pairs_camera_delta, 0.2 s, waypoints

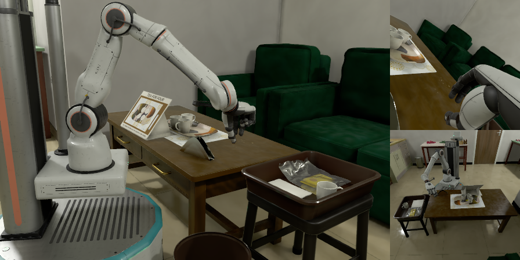R 165 19 1412, 14 83 55, 43 -55 72, 32, tips 22 40 176, 34 93 178, 9 93 178, -14 57 94, -30 55 85. Base. Camera 490, 1 -96 -27

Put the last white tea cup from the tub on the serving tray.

position x=+39 y=+19 z=-48 rotation rx=+0.1 ry=+2.5 rz=+0.3 thumb thumb_x=+0 thumb_y=+0 thumb_z=+0 ring ring_x=+0 ring_y=+0 ring_z=+0 little little_x=+0 little_y=+0 little_z=+0 | base forward=+0 left=+0 turn_left=+0.0
